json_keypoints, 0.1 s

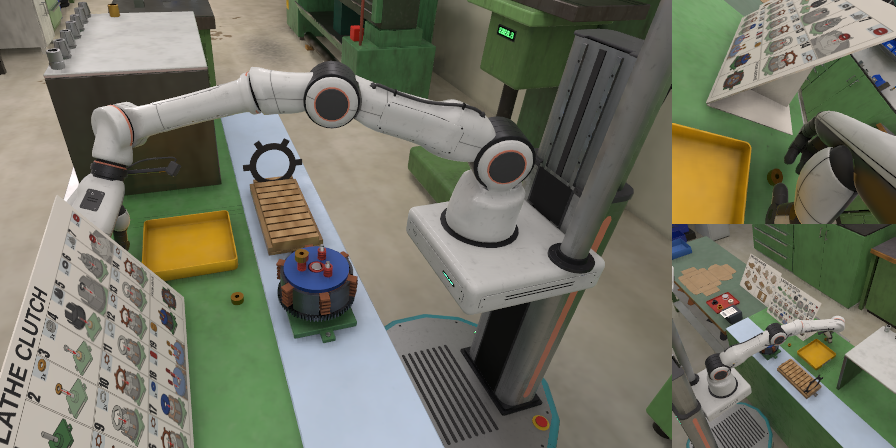R 846 -101 848, 12 -7 -99, 45 89 0, 19, tips 24 38 155, 24 95 156, 9 62 105, -14 57 94, -30 55 84. Base. Camera 642 705 1498, -26 -77 -59, -95 30 4
{"arm": {"points": [831.8, -93.5, 967.0, 837.2, -118.7, 848.2, 854.9, -84.0, 848.1], "thumb": [23.8, 38.4, 154.6], "index": [24.1, 95.3, 156.4], "middle": [8.9, 61.9, 105.4], "ring": [-14.1, 57.4, 93.9], "little": [-30.2, 55.4, 84.4]}, "base": [0.0, 0.0, 0.000]}

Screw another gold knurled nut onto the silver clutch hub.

{"arm": {"points": [831.5, -93.5, 962.0, 837.1, -118.8, 843.2, 854.8, -83.9, 843.1], "thumb": [23.8, 38.2, 154.6], "index": [24.1, 95.3, 156.3], "middle": [8.9, 61.9, 105.5], "ring": [-14.1, 57.5, 93.8], "little": [-30.0, 55.5, 83.8]}, "base": [-0.1, 0.2, 0.000]}
